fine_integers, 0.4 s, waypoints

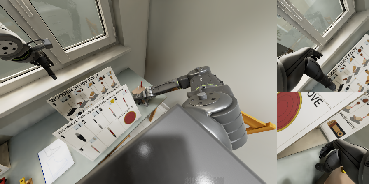R 416 -247 13, -1 3 -100, 80 60 1, 29, tips 13 18 105, 20 60 105, 5 60 105, -8 34 55, -18 33 50. L 563 75 442, 0 0 -100, -100 0 0, 81, tips 13 10 103, 18 -89 104, 3 -90 105, -11 -90 102, -24 -88 86. Base. Head -36 55. Camera 112 -43 710, 46 -34 -82, -59 -81 0
41613,-24729,1285,-13926,-27909,-361,2940,1275,1817,10452,1996,6013,10537,542,6022,10541,-816,3389,5514,-1818,3291,5036,56346,7497,44209,22214,-22205,-35,8060,1263,1034,10330,1774,-8905,10425,332,-8956,10524,-1054,-9011,10210,-2367,-8789,8573,0,0,0,-6304,9646

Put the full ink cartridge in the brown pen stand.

38800,-25292,1211,-10963,-29245,-177,2925,1254,1809,10428,1910,6016,10539,542,6064,10516,-822,3389,5535,-1804,3293,5045,56346,7503,44209,22211,-22202,-44,8060,1263,1034,10330,1774,-8905,10425,332,-8956,10524,-1054,-9010,10210,-2367,-8789,8573,3,3,1,-6302,9646
